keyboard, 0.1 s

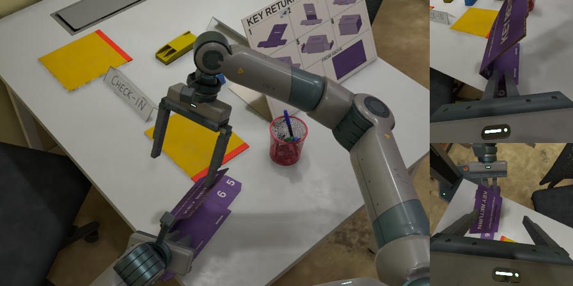R -63 970 750, -24 90 -37, -84 0 55, 128. L -68 1123 661, 24 72 66, 94 0 -35, 18. Camera 1142, 0 77 64, 100 -1 0

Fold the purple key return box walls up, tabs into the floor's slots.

R> d9 f11 s5
